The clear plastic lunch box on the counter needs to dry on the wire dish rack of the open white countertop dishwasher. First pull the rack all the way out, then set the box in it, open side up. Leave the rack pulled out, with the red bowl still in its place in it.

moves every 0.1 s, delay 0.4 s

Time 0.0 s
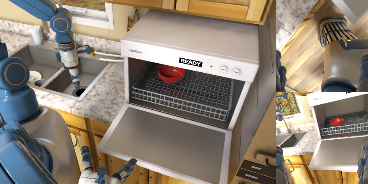C540 R481645347517507598595526482115t500428616i515570617m485570617e466565281 L438633437500600500541500409115t500572616i515429617m485429617e376534424

hold
R507503503499498498500t500505500i500494500m500494500
R518508507498494495500t500511500i500488500m500488500
R528512513496492492500t500511500i500489500m500489500
R534513518495490489500t500510499i500490499m500490499
R535513522494490488500t500510499i500490499m500490499
R533513525492491487500t500511500i500489500m500489500
R531513528492492486500t500511500i500488500m500488500
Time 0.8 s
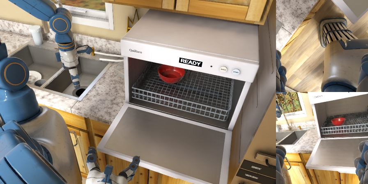C540 R486647349511508599597521487104t500435617i515562618m485562618e469567281 L438633437500600500541500409115t500572616i515429617m485429617e376534424

R530512529492492486500t500512500i500488500m500488500
R529511531492493486500t500511500i500488500m500488500
R527510534492494486500t500511500i500490500m500490500
R525510536492494485500t500506499i500495499m500495499
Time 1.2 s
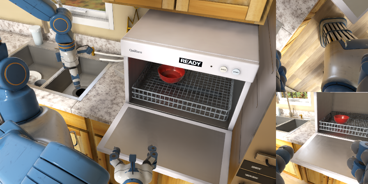C540 R501653359499517599600501501081t500447616i515551617m485551617e478572287 L438633437500600500541500409115t500572616i515429617m485429617e376534424

R524508537492494484500t500502500i500498500m500498500
R524508538492495485500t500503500i500498500m500498500
R523507540493495485500t500510497i500492498m500492498
R521507541494495484500t500502500i500498500m500498500
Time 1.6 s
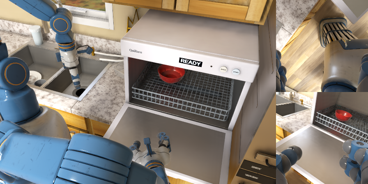C540 R514658374493529595597481513057t500459616i515539618m485539618e487575295 L438633437500600500541500409115t500572616i515429617m485429617e376534424

R521507541494496483500t500506499i500495499m500495499
R521506542494496483500t500497501i500502501m500502501
R520506542494496484500
R520506543494497484500
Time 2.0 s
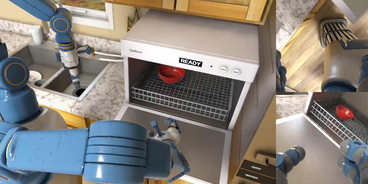C540 R524662391493541591588461525046t500465615i515534617m485534617e494578305 L438633437500600500541500409115t500572616i515429617m485429617e376534424

R519506543494497483500
R518506543495497483500
R517506543495497483500
R516506541495497483500
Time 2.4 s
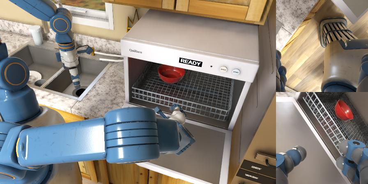C540 R533665410498549587574443535048t500464616i515535617m485535617e500583318 L438633437500600500541500409115t500572616i515429617m485429617e376534424

R515505538496498484500
R513504532496498487500
R510504525497499490500
R506502516498499493500
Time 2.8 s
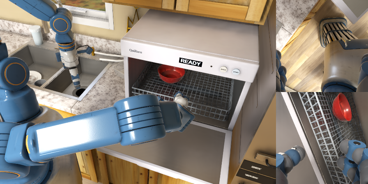C540 R541667429507555583555429543049t500463616i515535617m485535617e503588333 L438633437500600500541500409115t500572616i515429617m485429617e376534424

R503500506
hold
hold
hold
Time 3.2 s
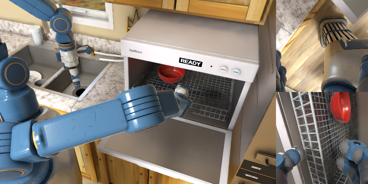C540 R546669443514557581541422548049t500463616i515535617m485535617e504593345 L438633437500600500541500409115t500572616i515429617m485429617e376534424

R499500500
R500502502t500503500i500496500m500496500
R501511508t500505500i500495500m500495500
R502520515i500495500m500495500
R502526518500500499500t500505500i500495500m500495500
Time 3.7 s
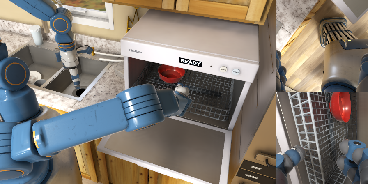C540 R547669443515558580539422549049t500463616i515535617m485535617e504593347 L438633437500600500541500409115t500572616i515429617m485429617e376534424

R502527517t500505500i500495500m500495500
R502523512t500505500i500495500m500495500
R501516506501501500500t500505500i500495500m500495500
R500508502t500505500i500495500m500495500
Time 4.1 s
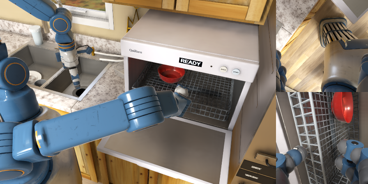C540 R547674447515558580539422549042t500467616i515532617m485532617e504598351 L438633437500600500541500409115t500572616i515429617m485429617e376534424

Rt500505500i500495500m500495500
Rt500505500i500494500m500494500
Rt500505500i500494500m500499500
Rt500505500i500499499
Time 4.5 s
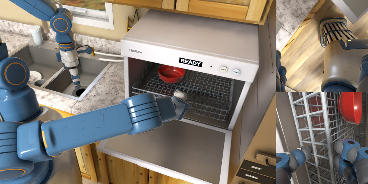C540 R548684452515557581539422548032t500472616i515527618m485527618e505608356 L438633437500600500541500409115t500572616i515429617m485429617e376534424

Rt500505500i500500499
Rt500505500
Rt500502500i500499499m500498499
Rt500505497i500493497m500493497
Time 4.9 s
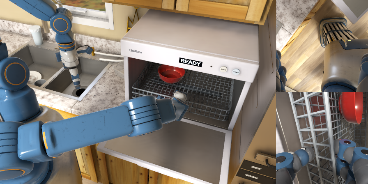C540 R548684453516557581539421548022t500478616i515522618m485523618e505609356 L438633437500600500541500409115t500572616i515429617m485429617e376534424

Rt500510494i500488495m500489495
Rt500513491i500486493m500486493
Rm500488495
Rt500511493i500488494
Rm500489495
hold
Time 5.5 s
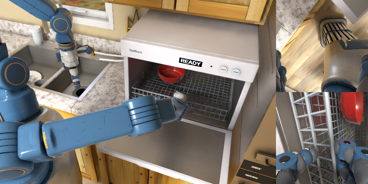C540 R548685453516557581539422548016t500483615i515521617m485521617e505609356 L438633437500600500541500409115t500572616i515429617m485429617e376534424

hold
hold
R500498500
hold
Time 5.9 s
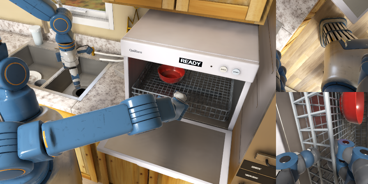C540 R548685452516558580539422549012t500486613i515520617m485520616e504608357 L438633437500600500541500409115t500572616i515429617m485429617e376534424

hold
R497498494
R494498487
R491498479
R489499474
R487499468
R485499463
